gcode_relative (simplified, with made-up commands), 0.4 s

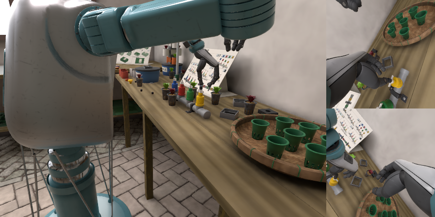R 519 -299 1052, 0 0 -100, 100 0 0, 26, tips 15 26 125, 23 67 125, 7 67 125. L 531 -182 904, -9 8 -99, -73 67 12, 18, tips 15 -31 124, 24 -64 126, 6 -64 125. Base. Camera -82 -720 1078, 56 76 -34, 81 -59 1

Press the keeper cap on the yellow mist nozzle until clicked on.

T1 G91 G1 X0.0 Y0.0 Z0.0 A0.0 B0.0 C0.0 S26.3
T2 G91 G1 X1.5 Y-1.9 Z-0.1 A0.4 B0.5 C-0.1 S18.2
